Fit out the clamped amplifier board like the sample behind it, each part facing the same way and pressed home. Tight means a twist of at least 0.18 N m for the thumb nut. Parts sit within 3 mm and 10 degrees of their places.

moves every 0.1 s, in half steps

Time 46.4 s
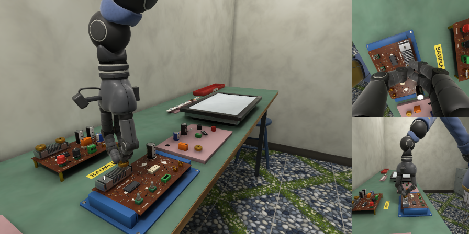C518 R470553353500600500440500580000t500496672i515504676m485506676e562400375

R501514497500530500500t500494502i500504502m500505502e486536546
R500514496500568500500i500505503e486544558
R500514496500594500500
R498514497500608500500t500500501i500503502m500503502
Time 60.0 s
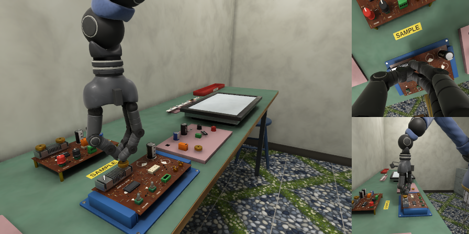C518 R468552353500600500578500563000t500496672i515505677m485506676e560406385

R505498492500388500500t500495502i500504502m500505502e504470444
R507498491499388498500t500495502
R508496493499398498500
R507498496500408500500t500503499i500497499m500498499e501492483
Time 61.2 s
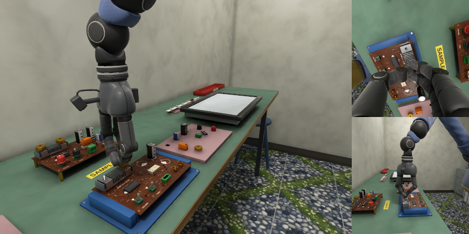C518 R470554352500600500441501581000t500496672i515504676m485505675e561401376

R501516497501544502500t500502500i500498500m500500501e484540551
R496516498501580502500t500515492i500488494m500490496
R496514498498600501500t500528484i500478488m500481491
R495514499498610501500t500529483i500477487
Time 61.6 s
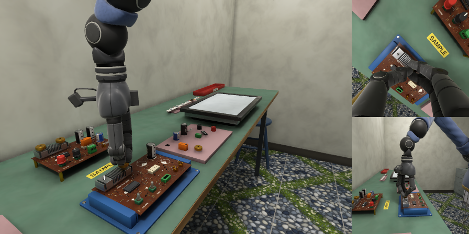C518 R469554352500600499493501600000t500496673i515503676m485505674e559408386

R496514500499614503500m500481491
R495514503501614502500t500528483m500481491
R498514504501614502500i500478488
R499514505501614502500e488552542
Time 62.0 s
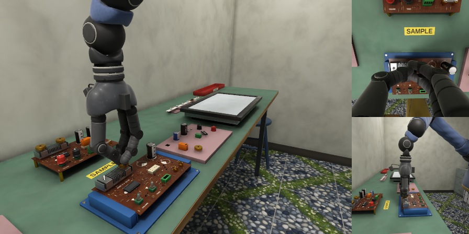C518 R468554353500600499567501574000t500497673i515503676m485505674e557417397

R501514506501612502500e490550541
R503514505501610502500t500528483i500477487m500480491e489552539
R505516504501610502500e489554539
R507518503500604500500e488552535
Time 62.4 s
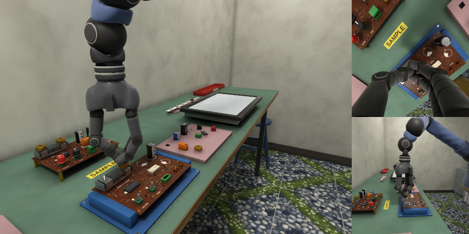C518 R468554355499600499600501505000t500497673i515503676m485505674e557426406

R507520503500598500500
R507522500502594499500e488540519
R509526499502596499500e489536513
R508528498502600499500e489542516
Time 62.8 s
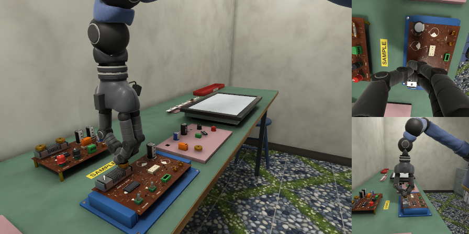C518 R469555356499600499581501441000t500497673i515503676m485504674e556431411

R510530497502604499500e487556524
R510530497500606500500e487558524
R510530494500606500500e487556522
R509530492499604498500e486556520
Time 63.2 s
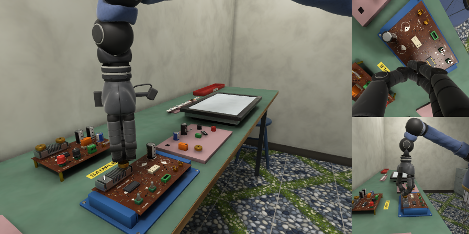C518 R470555357498600500519500402000t500497673i515502676m485504674e556439416

R508530490499604498500e485556518
R508530490499604498500e486554515
R507530489499604498500e487554513
R504530488499602498500e486554511
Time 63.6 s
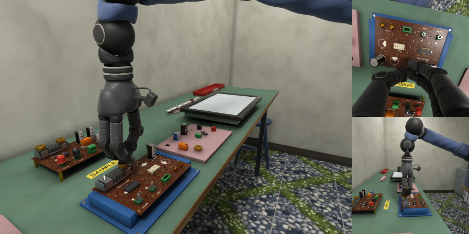C518 R472555356499600500449500414000t500497673i515502676m485504674e555446420

R503530486500600500500e486554511
R503530486500602500500e487550510
R501530486498600501500e491524501
R499530487498594501500i500478488e493510497
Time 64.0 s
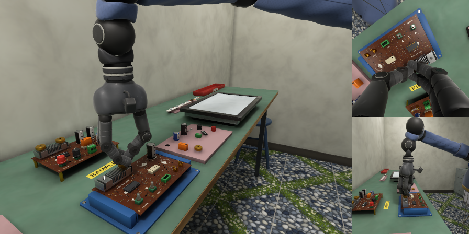C518 R472555354499600501405500468000t500497673i515502676m485504674e554450420

R499530487498592501500e491524501
R497530488497596499500e490540506
R496530489497600499500
R496530489498586501500
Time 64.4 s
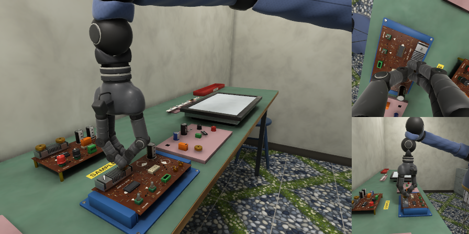C518 R472555353501600501406500534000t500497673i515501675m485504674e552453420

R497530490498550501500
hold
hold
R499518494e502502503
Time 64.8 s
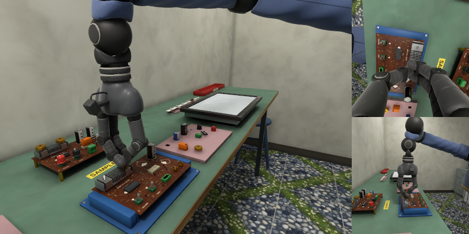C518 R472555353501600501411500546000t500497673i515501675m485504674e552455420

R499504494e506482499
R499490494e510462494
R500476496499500503500i500479488m500481491e515446491
R507460500501492509500t500516490i500489493m500491495e531430500
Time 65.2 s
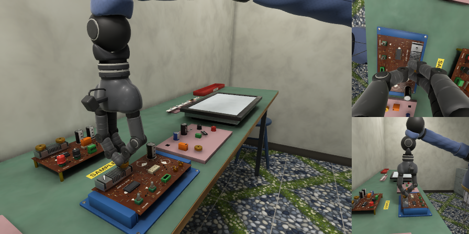C518 R471552353500600500411500545000t500498673i515503677m485504675e554447418

R520452509501480518500t500493500i500508499m500508500e552424520
R538460524508460533500t500476503i500519501m500520503e581434557
R551474539515440545500t500475504i500521502m500520503e604456587
R563486546523428547500i500518502e608490603
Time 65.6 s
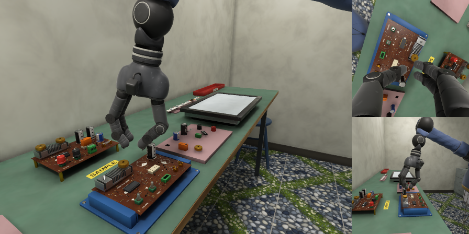C518 R479545359474597504404474512021t500477676i515520678m485522678e569432427

R567492549530422543500t500492501i500509501
R567500549538420528500
R566502551544418511500i500501500e579484550
R568506555549418496500e571480537
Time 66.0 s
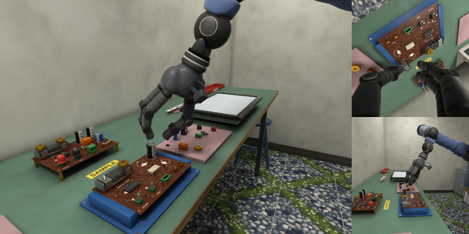C518 R492545370454588508422463450031t500472677i515526678m485526678e588430443

R566508556548418487500e566484533
R566512556544420480500e559490528
R562514556539420472500e550490521
R556518550528424462500e540492516
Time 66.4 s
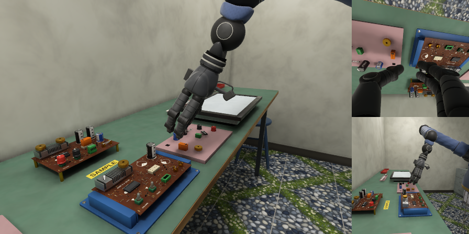C518 R506548382461592510462494408031t500472677i515526678m485526678e601427448

R551520546521428453500e520494507
R546524545510430447500e507498503
R542528543501434448500e493504500
R533532532496448458500e483512499
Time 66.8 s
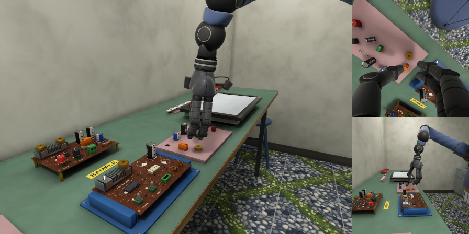C518 R516554392491600502511503401031t500472677i515526678m485526678e604426449

R524532521495464473500e477518497
R512524509498482485500
hold
R501500497
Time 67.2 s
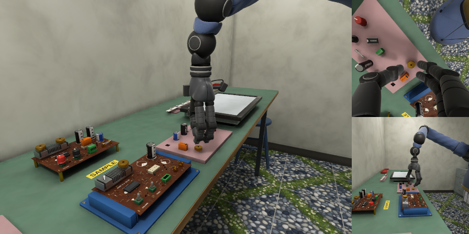C518 R519558394500600500523500403031t500472677i515526678m485526678e602428449

hold
hold
R499510498
R499524498
R499532498
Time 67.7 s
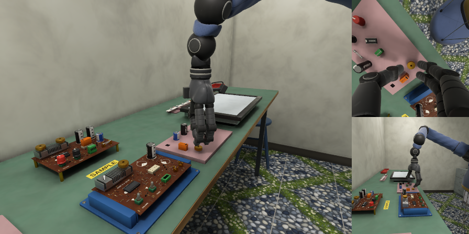C518 R519560394500600500523500403031t500472677i515526678m485526678e600430450

R497530499
R499524498
R501518497
R501508497
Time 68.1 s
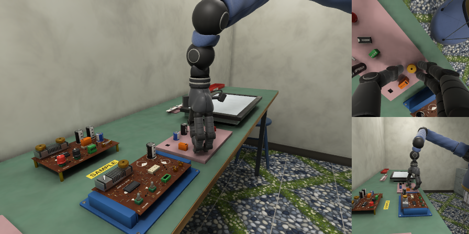C518 R519566394500600500523500403031t500472677i515526678m485526678e598433451

hold
Rt500502500i500498500m500498500
Rt500505500i500495500m500495500
Rt500505500
Rt500505500i500495500m500495500
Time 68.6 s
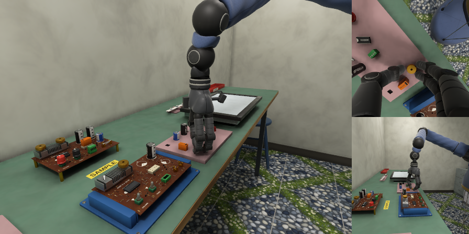C518 R519567394500600500523500403023t500476677i515522678m485522678e598434451

Rt500505500i500495500m500495500
Rt500505500i500495500m500495500
Rt500505500i500495500m500495500
Rt500502499i500499499m500499499
Rt500506497i500496498m500496498
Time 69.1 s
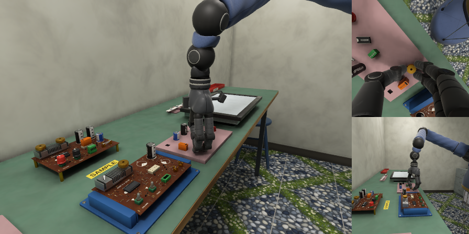C518 R519566394500600500523500403016t500480677i515518679m485518679e598434451

Rt500511496i500492497m500492497
Rt500512495i500491497m500491497
R500490496i500491497m500491497
R500480496i500491497m500491497e504486495
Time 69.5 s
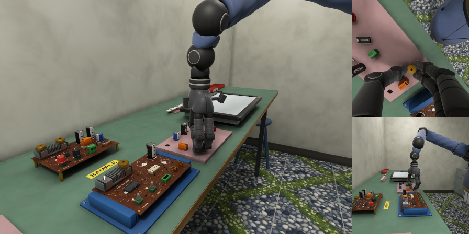C518 R519566394500600500523500403013t500482676i515518678m485518678e598433451

R501470497
R501464497
R501472497
hold
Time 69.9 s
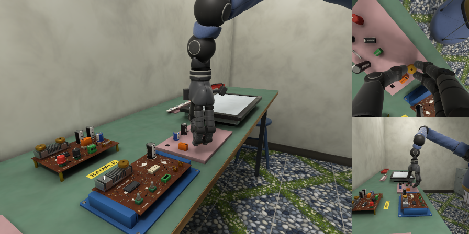C518 R519560394499600500523500403013t500482676i515518678m485518678e600429449

hold
hold
R491482489499480498500
R479466477501460497500
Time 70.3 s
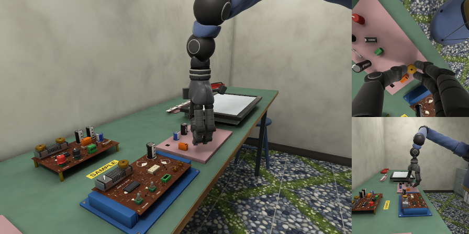C518 R518559393500600500527500404013t500482676i515518678m485518678e600429449

R464462463502436499500e469466460
R456470454502420499500e460466452
R452476452499410498500e456470450
R450480451499406498500e455472448
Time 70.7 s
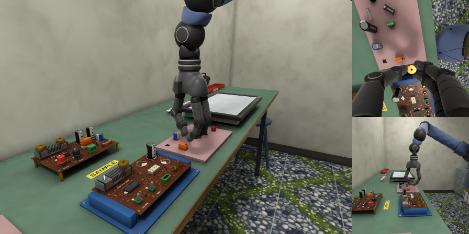C518 R510553385500600500573500431013t500482676i515518678m485518678e592421439

R450484451500404500500e454474446
R450486451500404500500e455474445
R451486450500406500500e456476442
R451488450500406500500e458478441
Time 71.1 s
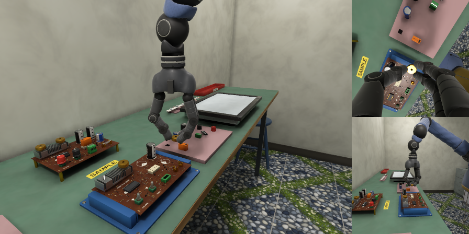C518 R499550375500600500600500494013t500482676i515518678m485518678e583415426

R450488451500406500500e458478439
R450490451500406500500e459478436
R450490451500406500500e462478432
R451490450500406500500
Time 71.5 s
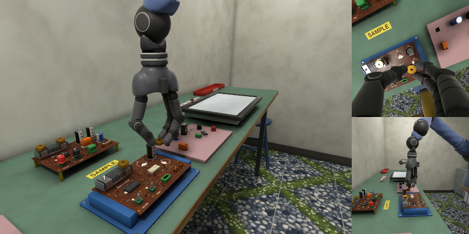C518 R488548365500600500582500558013t500482676i515518678m485518678e574409412

R451492450500404500500
R450492451500404500500
R450496451500406500500
R451498450500406500500e465486418
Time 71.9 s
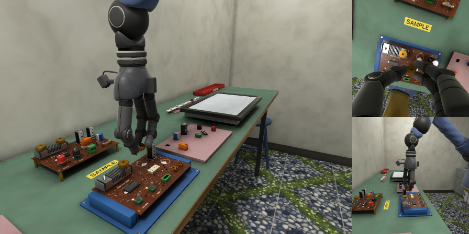C518 R478547355500600500526500596013t500482676i515518678m485518678e567405397

R451498450500406500500
R451500450500406500500
R454504455500412500500e462516453
R459510459500422500500e464522463
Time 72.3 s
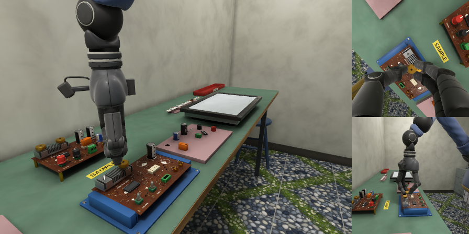C518 R468548345500600500461500592013t500482676i515518678m485518678e560404381

R471516471500442500500
R481520481500464500500
R494512490500484500500
hold
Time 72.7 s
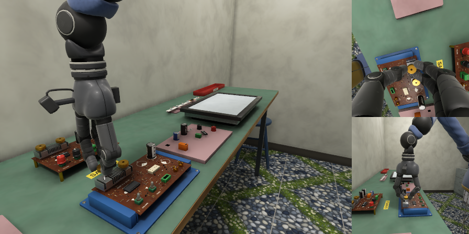C518 R463552341500600500435500576013t500482676i515518678m485518678e555406375

hold
R502498499498500501500
hold
R502502499
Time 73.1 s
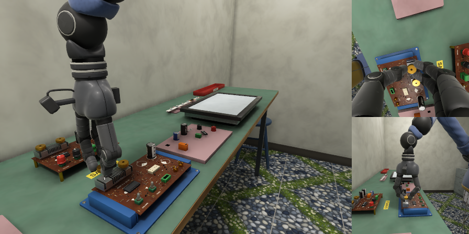C518 R463552341500600499435500576013t500482676i515518678m485518678e556407375

R500508500
R500510500
R502508499
R502506499501524502500
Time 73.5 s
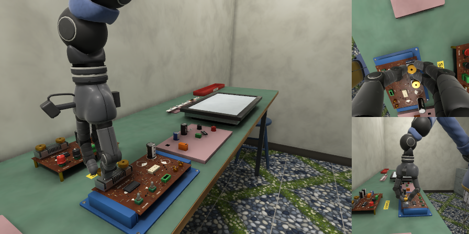C518 R463554341500600499435501576013t500482676i515518678m485518678e555408376

R501506497501566502500
R498506497501600502500
R497504499499612503500
R497502499499612503500
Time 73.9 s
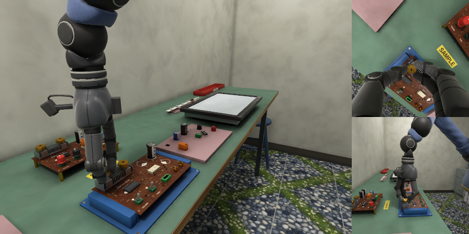C518 R462555341499600500491500600013t500482676i515518678m485518678e552415384

R499500498501612502500t500510497m500489496
R499500498500612500500
R499498498500610500500
R497498499501608502500e487546529
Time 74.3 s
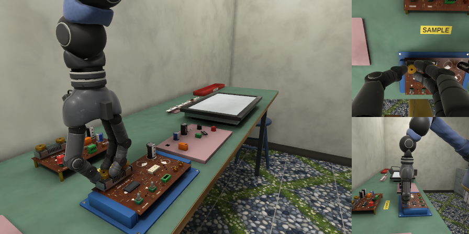C518 R462556342500600500565500576013t500482676i515518678m485518678e550425393

R499500498501608502500
R500498500501608502500
R500498500501606502500
R502500499501606502500e488544523
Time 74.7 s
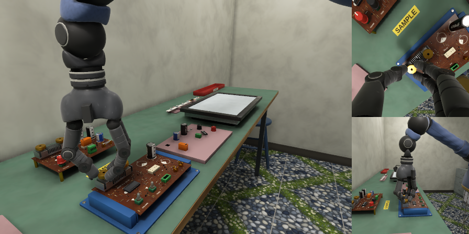C518 R462556342500600500600500508013t500482676i515518678m485518678e548434399

R502500499500606500500
R502498499498608501500
R503500498499608503500e495540522
R503498498501606502500
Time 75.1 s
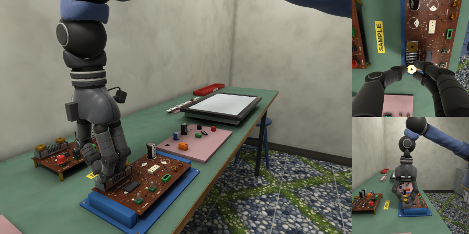C518 R462556343500600500577500436013t500482677i515518678m485517678e547442405

R503498498500604500500
R503500498500602500500
R505500497500602500500
R505498497500598500500
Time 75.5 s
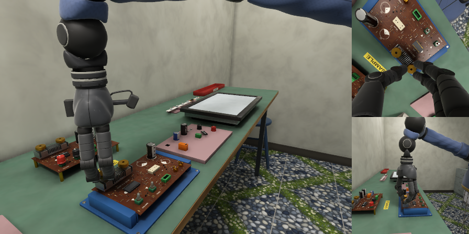C518 R462556343500600500513500401013t500481677i515517678m485517678e546450408

R504498495499592503500e498526513
R504500495499588503500e502500503
R504498495500586500500e501494497
R504498495500586500500
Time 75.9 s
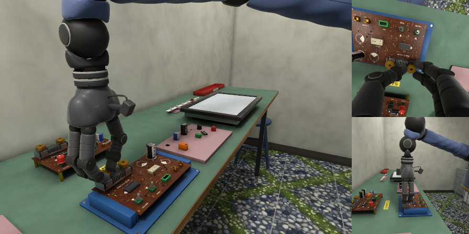C518 R463556343500600500450500413013t500481677i515517678m485517678e546451409

R504500495498588501500e500514507
R506500494499588503500e502494499
R505498492499586503500e499498498
R505498492498588501500e495516503
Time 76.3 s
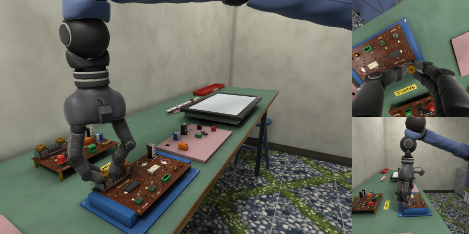C518 R463556343500600500409500459013t500482677i515517678m485517678e546451409

R503500493498588501500e494526506
R502498492500582500500e500496496
R503498493501552502500
hold
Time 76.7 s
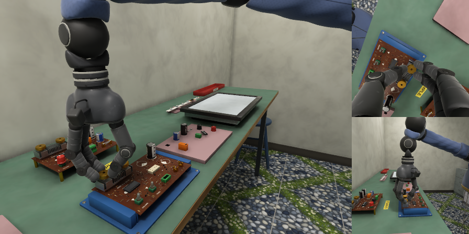C518 R463556342500600500401500512013t500482677i515517678m485518678e546452409

Re500500500
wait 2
Rt500507497i500493497m500492497
Rt500502499i500498499m500497499
Rt500499500i500501500m500501500
Rt500498500i500502500m500502500
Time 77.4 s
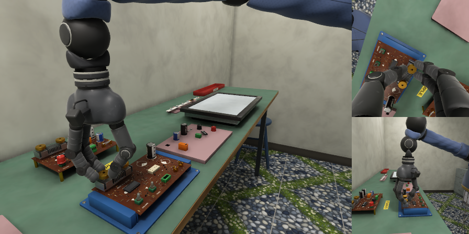C518 R463556342500600500401500514015t500482677i515519678m485519678e546451409

Rt500497500i500503500m500503500
Rt500496500i500504500m500503500
Rt500496500m500503500
Ri500502500m500502499
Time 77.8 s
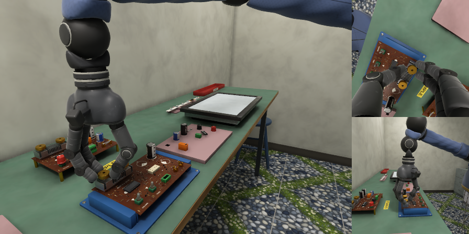C518 R464556342500600500401500513023t500478677i515523678m485523679e546451409

R499496498
R499482498t500499500m500499500e505474492
R502468499500494500500t500504500i500496500m500496500e511448484
R503470501500460500500t500505500i500495500e513444483
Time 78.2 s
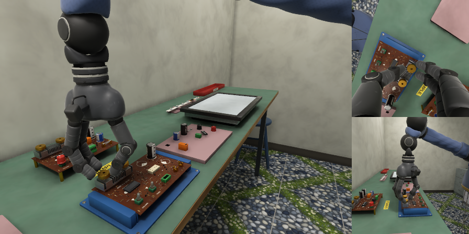C518 R463553342500600500401500512024t500477677i515523678m485523678e547445407

R503484501499422498500t500505500i500495500m500495500e510458485
R499494503501402497500t500505500i500495500m500495500e507466484
R498496504501398497500t500505500i500495500m500495500
R498498501499396498500t500505500i500495500m500495500e507466480
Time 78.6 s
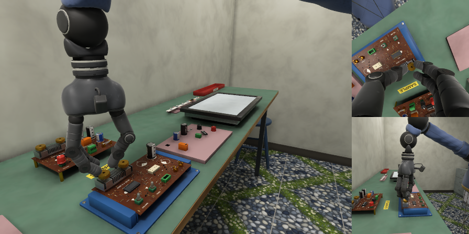C518 R463551343500600500413500451011t500483677i515516678m485517678e549437403

R498496501499396498500t500505500i500495500m500495500
R500496500500394500500t500505500i500495500m500495500
R500498500500394500500t500505500i500495500m500495500e505462474
R498498501502394499500t500504500i500494500m500495500
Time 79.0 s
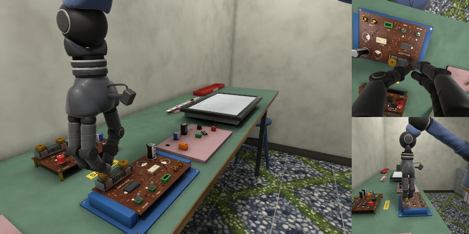C518 R463551343500600500471500404000t500489677i515511678m485512678e551428399

R497498499501394497500m500495500
R496498498499392498500t500508496i500493497m500494497e506464464
R496498498499392498500t500518490i500486493m500486493
R499496498500390500500t500524486i500481490m500482491
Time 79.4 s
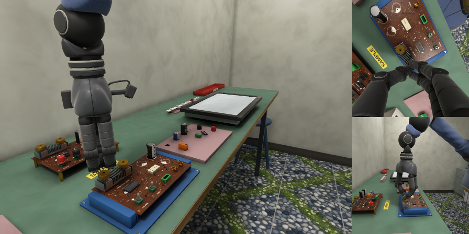C518 R462551343501600500546500411000t500495675i515505677m485506676e552420390

R499498498500388500500t500521489i500483492m500484493e508462458
R501498497500388500500t500514493i500488495m500489496
R500498496502388499500t500508496i500494497m500495498
R500496496502390499500t500501499i500499499m500500499e507466449
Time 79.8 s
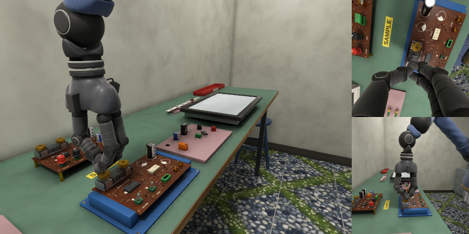C518 R462551342500600500596500473000t500496675i515505677m485505677e554411381

R500496496499396498500t500497501i500502501m500503501
R502496496499406498500t500498500i500501500e504486479
R502498496500414500500t500499500e500500496
R503500498500416500500e497506507
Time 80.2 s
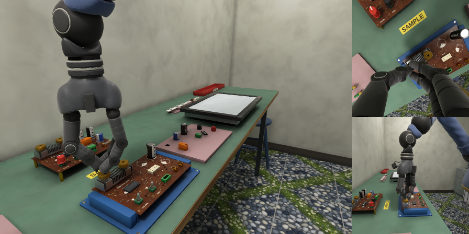C518 R462551342500600500591500541000t500493675i515506677m485507677e555407374

R503498498500416500500e498502501
R503498498499416498500m500499500e498502501
R502498496501416497500e498500497
R502498496500416500500e497504502
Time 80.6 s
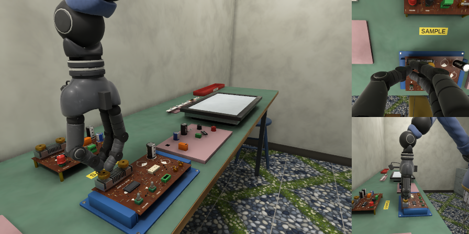C518 R462551342500600500551500586000t500493675i515506677m485507678e555407374

R502498496500416500500e498506508
R504498500500418500500e499504503
R504496500502418499500t500501500e498504504
R505496497502416499500i500499500e499500498
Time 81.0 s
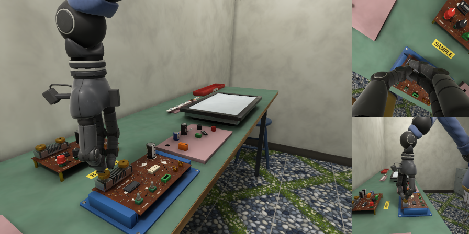C518 R463551341499600500494500600000t500493675i515506677m485507678e556406375

R503498498499416498500e498502501
R504498500499416498500e500500496
R503498501500434500500
R502498499502466499500
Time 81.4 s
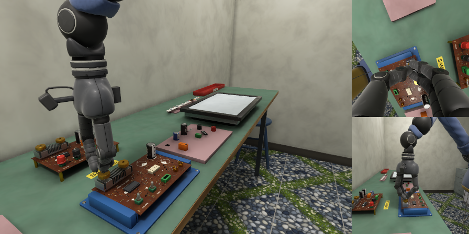C518 R463551341500600499441500581000t500494675i515506677m485507678e557405373

Rt500501500i500499500
hold
hold
hold
